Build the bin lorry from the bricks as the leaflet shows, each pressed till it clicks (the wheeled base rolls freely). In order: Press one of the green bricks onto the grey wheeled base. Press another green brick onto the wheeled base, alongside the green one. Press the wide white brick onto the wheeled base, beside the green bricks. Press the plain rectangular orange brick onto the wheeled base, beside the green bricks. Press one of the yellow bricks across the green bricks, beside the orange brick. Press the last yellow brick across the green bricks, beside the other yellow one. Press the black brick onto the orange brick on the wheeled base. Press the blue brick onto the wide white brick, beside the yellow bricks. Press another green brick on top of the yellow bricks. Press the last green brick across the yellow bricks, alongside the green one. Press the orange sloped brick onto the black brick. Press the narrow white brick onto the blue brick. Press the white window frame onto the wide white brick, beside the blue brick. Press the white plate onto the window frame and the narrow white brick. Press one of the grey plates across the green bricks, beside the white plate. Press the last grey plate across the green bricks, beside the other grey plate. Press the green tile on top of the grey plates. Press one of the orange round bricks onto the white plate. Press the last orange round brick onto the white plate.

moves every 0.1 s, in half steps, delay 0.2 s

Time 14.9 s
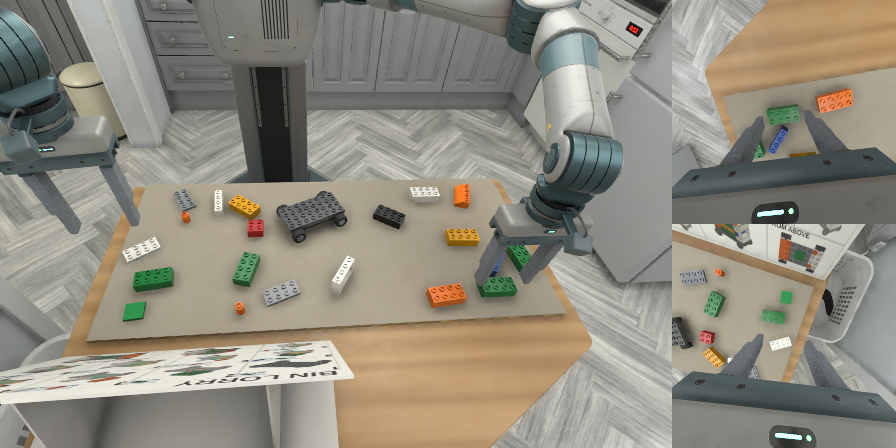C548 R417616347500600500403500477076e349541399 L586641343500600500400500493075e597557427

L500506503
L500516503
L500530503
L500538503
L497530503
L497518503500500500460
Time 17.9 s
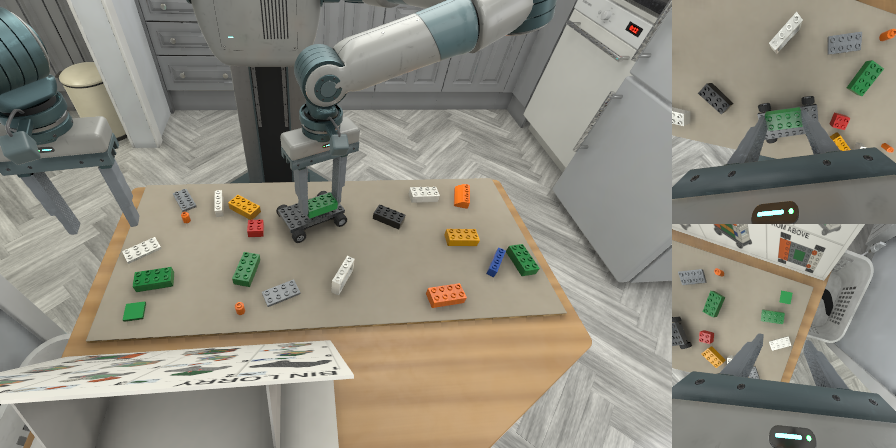C548 R417616347500600500403500477076e349541399 L501635381501600500412501452062e577544412

L497504503
hold
hold
hold
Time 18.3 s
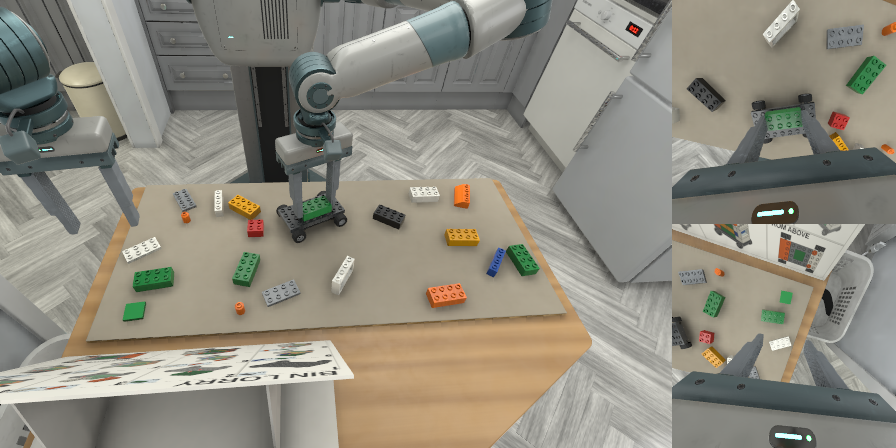C548 R417616347500600499403500477076e349541399 L499638381500600500413500451062e575545410

hold
L502500501
hold
hold
L502498501
L502498501
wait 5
L500502503
L500504503
L500504503500498500500
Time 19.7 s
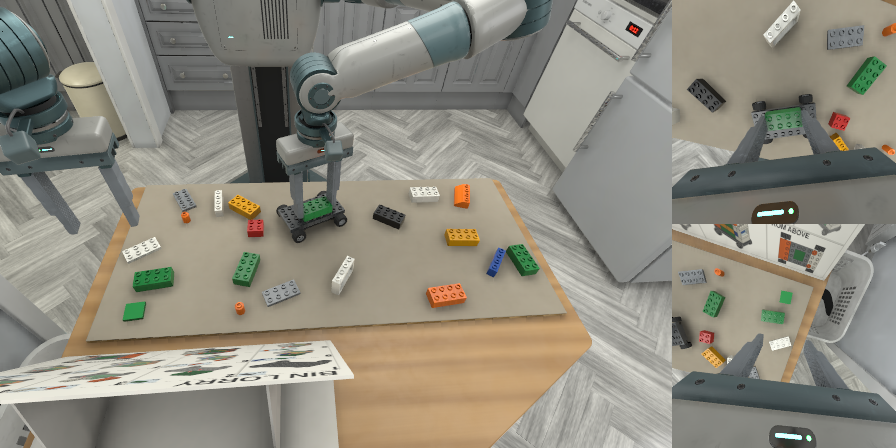C548 R417616347500600500403500477076e349541399 L499638381500600500413500451062e575545410

hold
L502502501
L502508501
L502524501
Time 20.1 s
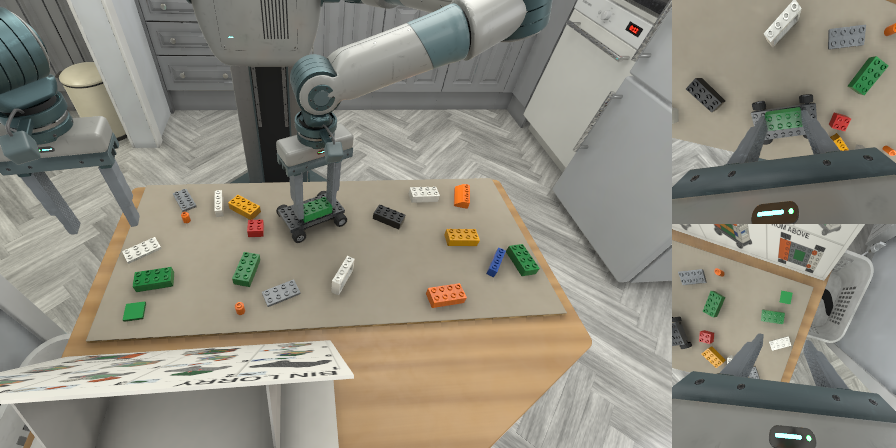C548 R417616347500600500403500477076e349541399 L499638381500600500413500451062e575546410

L500538503
L500540503
L503534503
L505518504
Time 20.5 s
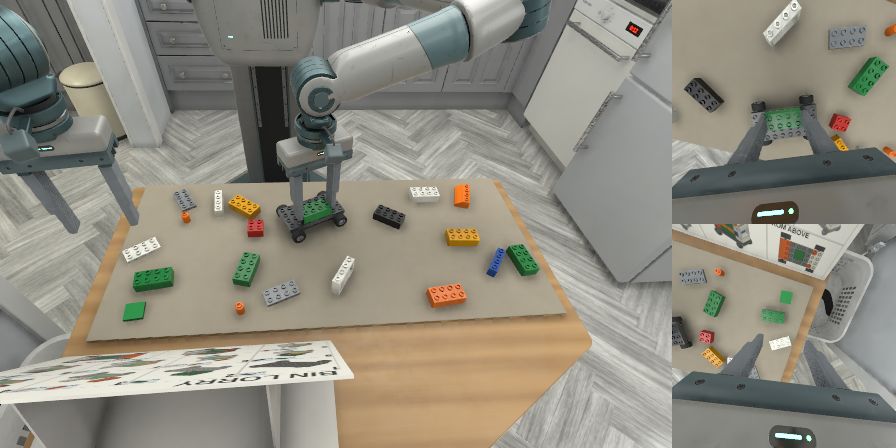C548 R417615347501600499403500477076e349541399 L499640381500600500413500451062e575547410

L506504505
L506500505
hold
hold
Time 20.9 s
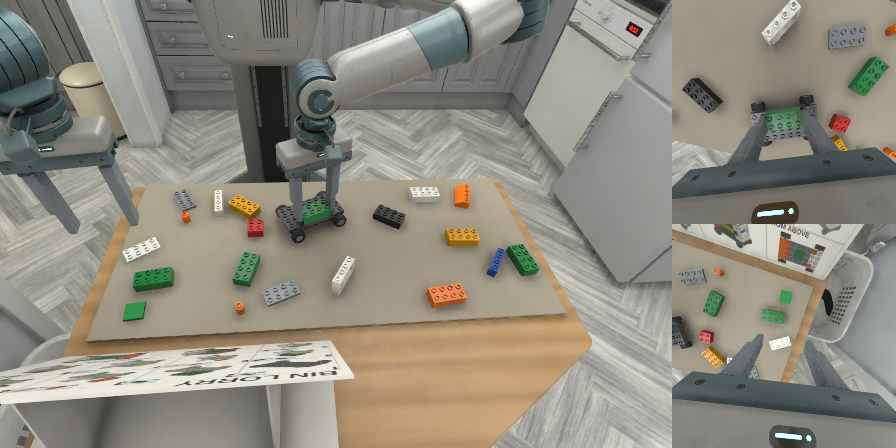C548 R417616347501600500403500477076e349541398 L499640381500600500413500451062e575547410

hold
hold
hold
hold
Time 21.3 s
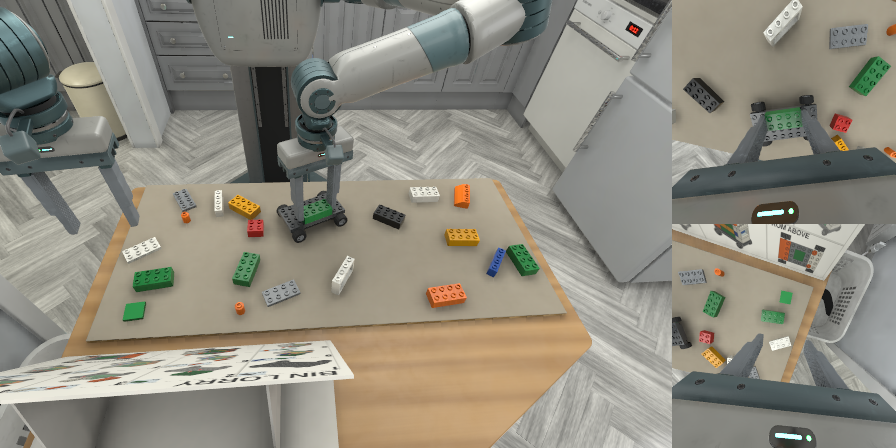C548 R417616347500600499403500477076e349541399 L499640381500600500413500451062e575547410

L500500503500500500511
hold
hold
hold
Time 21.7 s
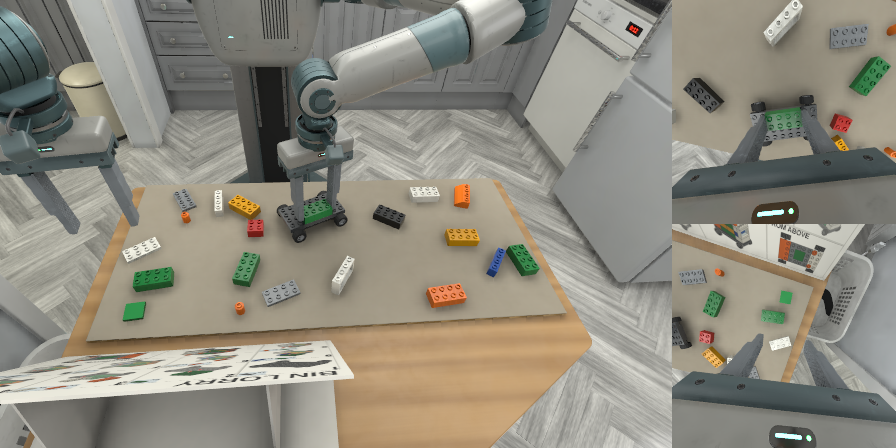C548 R417616347500600499403500477076e349541399 L499640381500600500413500451073e575547410

L500488500
L500468500
L513452497500496500500
L535444495500488500500
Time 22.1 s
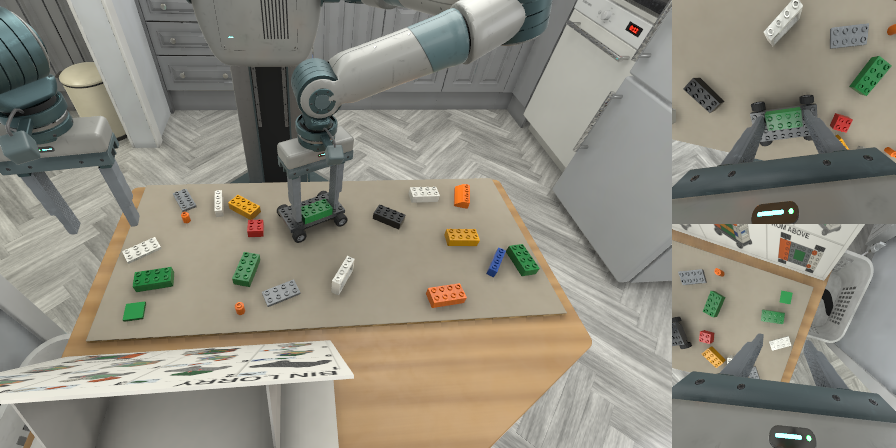C548 R417616347500600500403500477076e349541399 L499639381500600500413500451073e575547410

L571448489500476500503e548470539
L609454481500464500500
L640464475500454500500
L659474470500448500500
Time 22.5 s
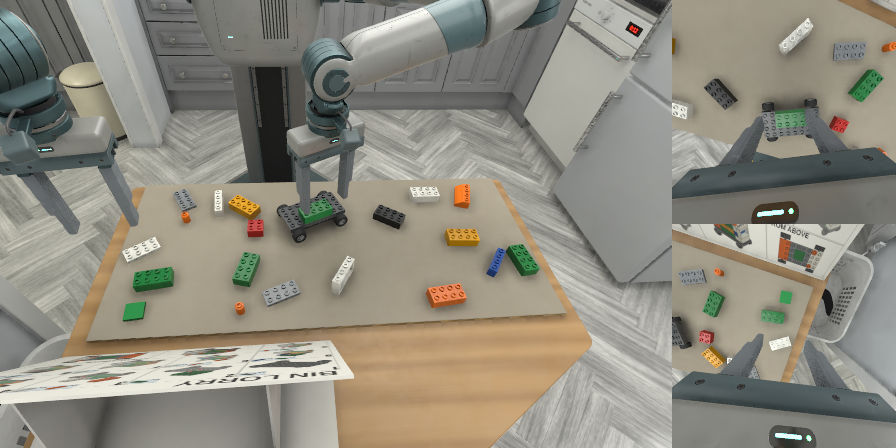C548 R417616347501600500403500477076e349541399 L506631380500600500417500444076e579543414

L668482469501444498500
L669488468501442498500e574510574
L668494469500442497500e564506570
L668498469500442497500
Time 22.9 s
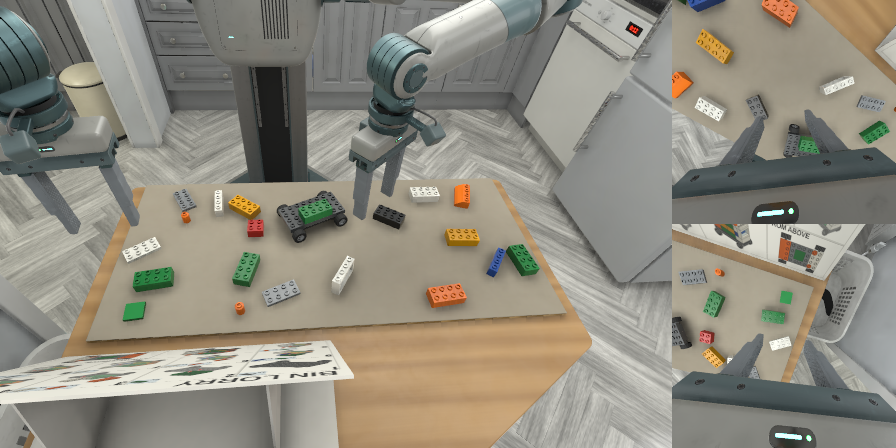C548 R417616347500600499403500477076e349541399 L531627375499600500437500423076e594542426

L668504469500444497500
L669506468498444499500
L669514468498444499500
L668518469498442499500e524522530
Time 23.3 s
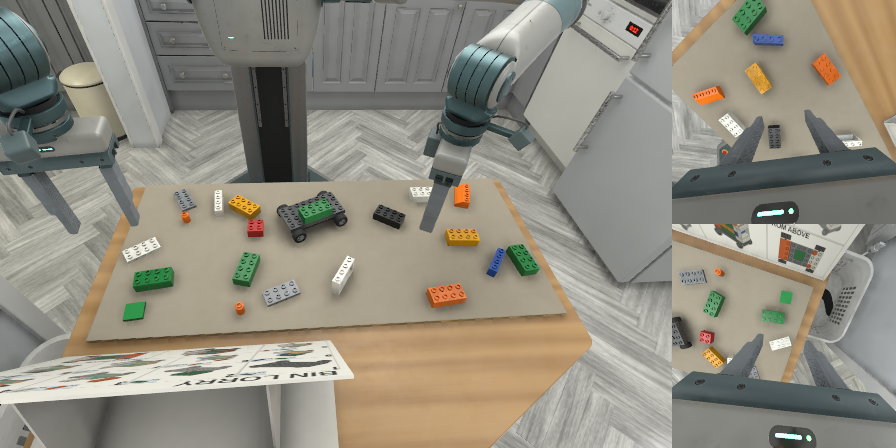C548 R417616347500600499403500477076e349541399 L558627369499600501465500406076e604543438

L662526470500444497500e513522513
L653532471500448497500e504520501
L634540475500456497500
L610546479500464497500
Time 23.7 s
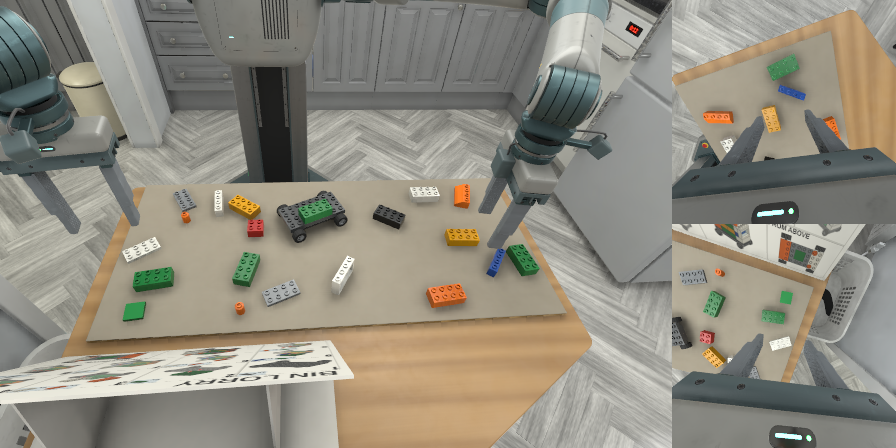C548 R417615347500600499403500477076e349541399 L585630364499600501497500400076e610547444

L578548487500474497500
L546542491498482499500
L522532495
L507518498
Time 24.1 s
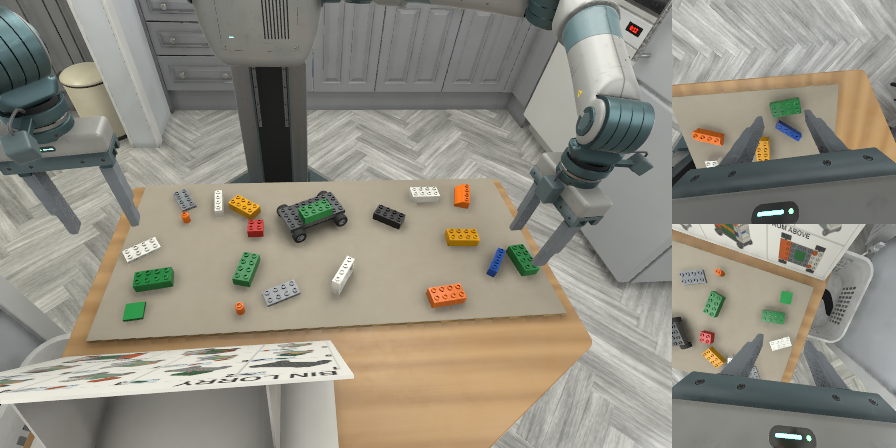C548 R417616347500600499403500477076e349541399 L603638360499600501517501401076e610551444

hold
hold
hold
hold
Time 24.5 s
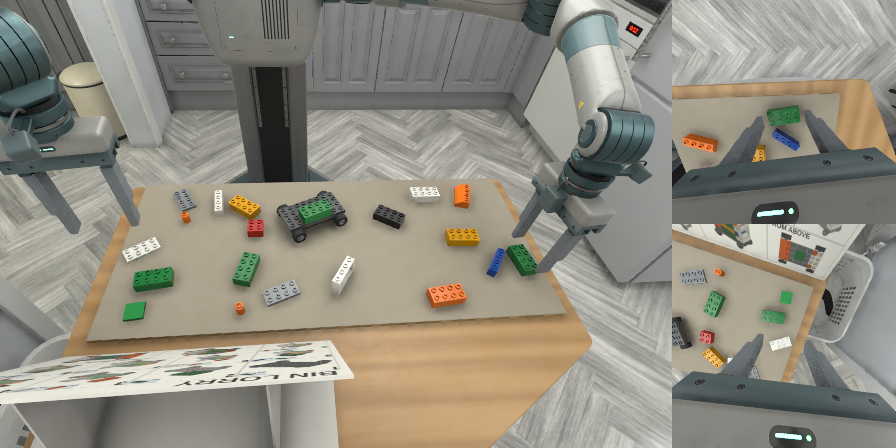C548 R417616347500600499403500477076e349541399 L605641360499600500520500402076e610554443

hold
L496496502
hold
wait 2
L496506502
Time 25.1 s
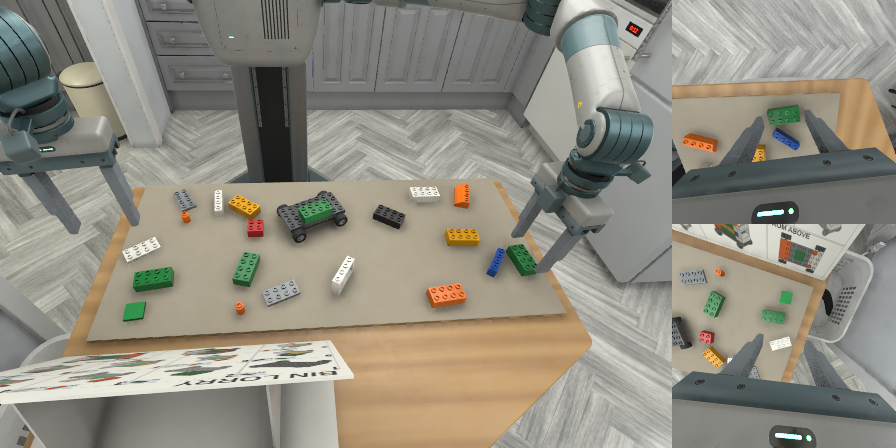C548 R417616347500600499403500477076e349541399 L605641360499600500519500402076e610554443

L496516502
L496530502
L499536502498498499500
L499530502
L499514502498498499460
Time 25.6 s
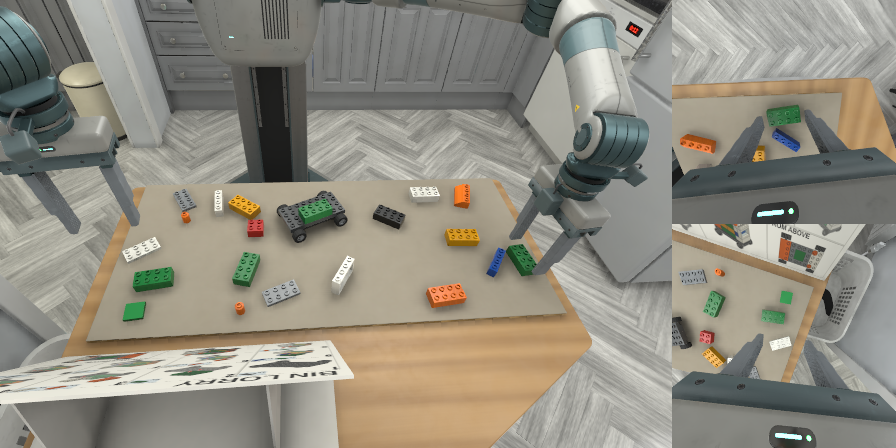C548 R417616347500600499403500477076e349541399 L605644360499600500519500402076e609555443

L497504503500500500460
L497498503500500500460
L499498502500500500490
L499494502500500500490
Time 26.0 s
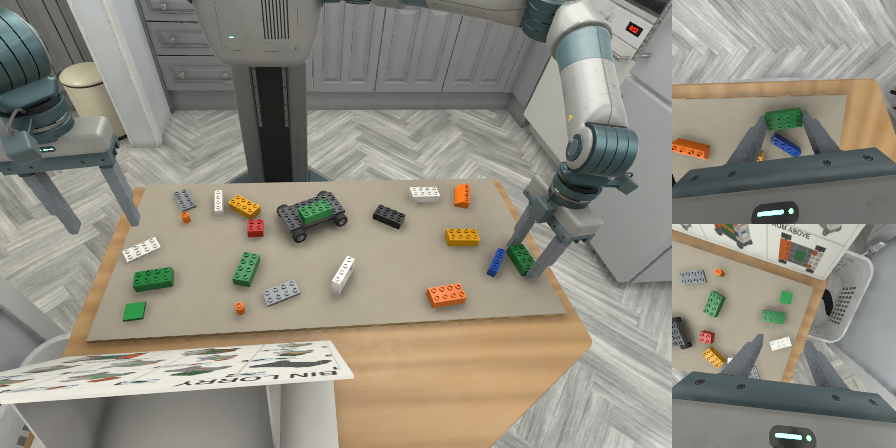C548 R417616347500600500403500477076e349541399 L605648360500600500520500402063e609556442

L499474502500500500490
L492450504500502500500
L466422510500512500500
L432408519500522500500
L393410529501534498500e499454507
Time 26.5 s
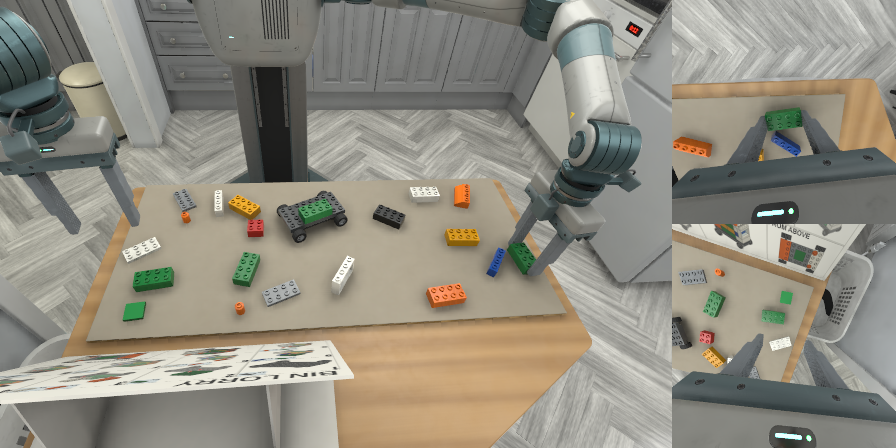C548 R417616347500600500403500477076e349541399 L605645360500600500520500402062e610555443

L367422536501542498500e494456501
L346440542503550500500e488460490
L338454543502552501500
L334466545502554501500
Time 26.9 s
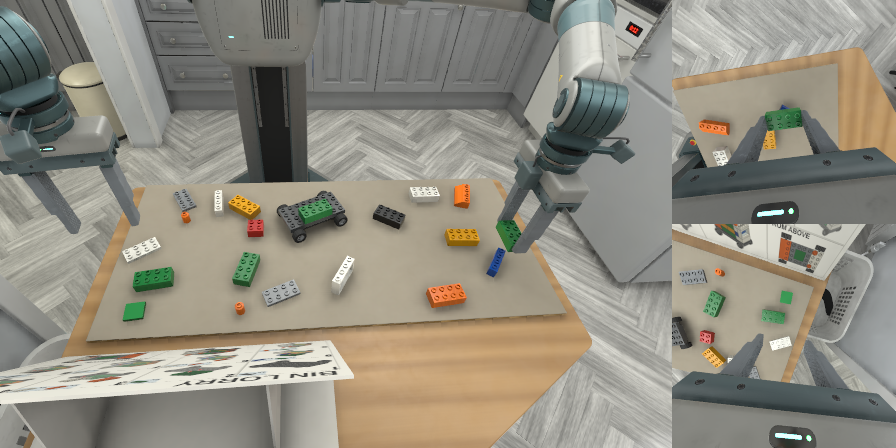C548 R417615347500600500403500477076e349541399 L591631363501600499504499400062e611548445

L333472546502554501500
L331478548502556501500e461478450
L331484548503556503500e453480441
L330490547502556504500e444480433
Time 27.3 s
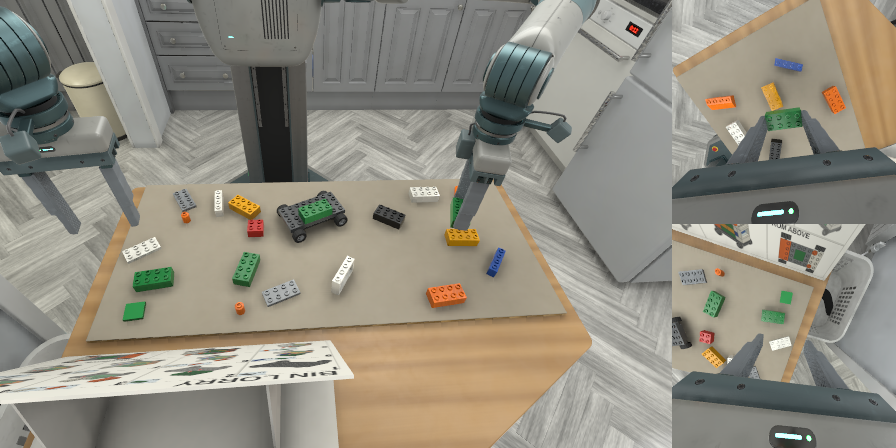C548 R417616347500600500403500477076e349541399 L565625370501600499475500403062e608543443

L328496545502554504500e434484425
L330502547502554501500e422484418
L331506548502554501500
L335512546502554501500
